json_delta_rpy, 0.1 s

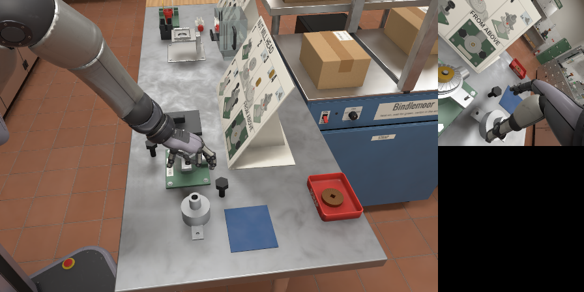R 434 -269 933, 0 0 -100, 82 -57 0, 81, tips 13 -9 104, 20 86 105, 5 88 106, -8 34 56. Base. Camera 171 -750 1491, 43 60 -68, 81 -59 -1

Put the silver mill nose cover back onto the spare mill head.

{"arm": {"position": {"x": -4.7, "y": -9.5, "z": -6.8}, "rotation": {"roll": -0.2, "pitch": 0.2, "yaw": 1.1}, "grip": 0.99}}
